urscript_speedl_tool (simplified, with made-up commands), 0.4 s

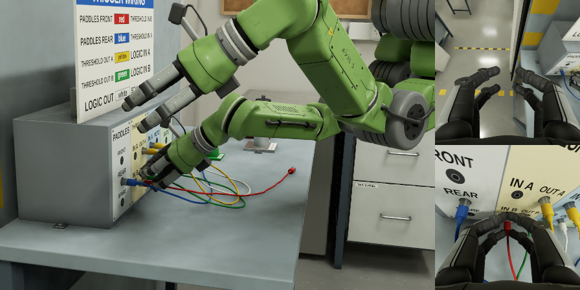R -136 346 1130, -72 61 34, 21 -28 94, 0, tips 18 -7 146, 18 6 146, -18 9 146, -18 -10 146. L -100 136 754, -77 62 17, 21 -1 98, 26, tips 18 21 147, 18 -21 147, -18 -21 147, -18 21 147. Base. Camera 1300, 1 23 97, 100 -3 0

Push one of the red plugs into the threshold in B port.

right: speedl(in_tool([0.019, 0.000, 0.022, 0.00, 0.00, 0.00]), a=5)
right: rq_move(254)
right: set_thumb([0.000, 0.000, 0.000])
right: set_index([0.000, 0.000, 0.000])
right: set_middle([0.000, 0.000, 0.000])
right: set_ring([0.000, 0.000, 0.000])
left: speedl(in_tool([0.000, 0.000, -0.001, 0.00, 0.00, 0.00]), a=5)
left: rq_move(204)
left: set_thumb([0.000, 0.000, 0.000])
left: set_index([0.000, 0.000, 0.000])
left: set_middle([0.000, 0.000, 0.000])
left: set_ring([0.000, 0.000, 0.000])
set_base([-0.001, 0.000, 0.001])
